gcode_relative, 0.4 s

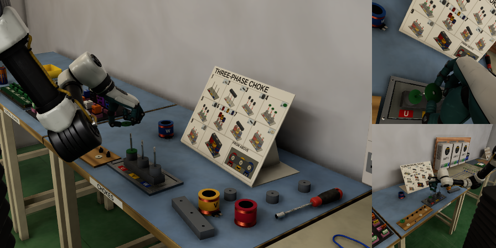R 346 -455 134, 0 0 -100, 17 -98 0, 15, tips 17 25 106, 18 67 108, 6 44 66, -10 41 60, -22 40 54. Base. Camera -1042 -489 663, 93 -10 -35, -11 -99 -1

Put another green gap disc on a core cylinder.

G91 G1 X-49.5 Y-34.6 Z-2.6 A0.1 B0.0 C-15.6 S12.2
